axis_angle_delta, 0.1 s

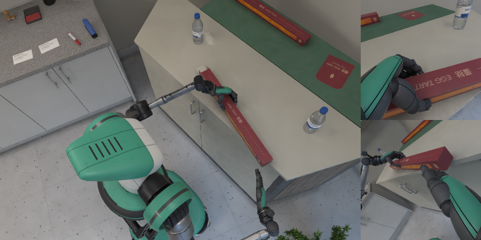R 342 -315 62, -24 95 -22, 97 21 -15, 28, tips 56 104 74, 27 141 100, 4 153 102, -17 145 97, -40 123 85. L 602 20 53, -9 -53 -84, -97 23 -4, 50, tips 12 -11 124, 22 -76 125, 4 -76 125, -12 -77 122, -27 -89 109. Base. Camera 21 -415 1413, 22 37 -90, 74 -67 -9

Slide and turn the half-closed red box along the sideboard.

right position: -0.4 0.1 2.0; rotation: -0.82 -0.03 -0.57 3.6; thumb: 0.0 0.0 0.0; index: 0.0 0.3 -0.4; middle: 0.1 0.0 0.0; ring: 0.0 0.0 0.0
left position: -0.4 -4.2 0.0; rotation: 0.01 0.02 1.00 8.0; gripper: 3.5; thumb: 0.2 -1.9 -0.2; index: 0.0 0.7 -0.1; middle: 0.0 0.6 -0.2; ring: 0.0 0.4 0.0; little: 0.0 -0.1 0.0
base: 0.0 0.0 0.0
